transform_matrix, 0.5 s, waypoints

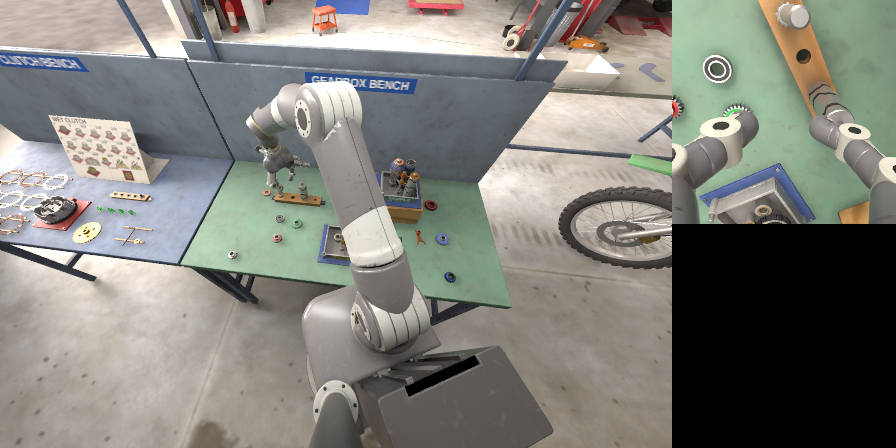R 703 122 183, 3 -7 -100, 57 -82 7, 39, tips 0 -32 176, 30 125 157, 0 30 178, -30 122 159. Base. Head -19 58. Camera 6 134 892, 51 -17 -84, -33 -95 0
matrix: 0.819 0.572 0.033 0.703 0.573 -0.817 -0.066 0.122 -0.011 0.073 -0.997 0.183; gripper: 0.039; thumb: 0.000 -0.032 0.176; index: 0.030 0.125 0.157; middle: 0.000 0.030 0.178; ring: -0.030 0.122 0.159
base: 0.000 0.000 0.000
head: -0.332 1.005

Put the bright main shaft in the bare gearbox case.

matrix: 0.916 0.401 0.036 0.772 0.402 -0.913 -0.073 0.157 0.003 0.081 -0.997 0.187; gripper: 0.040; thumb: 0.000 -0.033 0.176; index: 0.030 0.125 0.156; middle: 0.000 0.031 0.178; ring: -0.030 0.125 0.157
head: -0.330 1.005
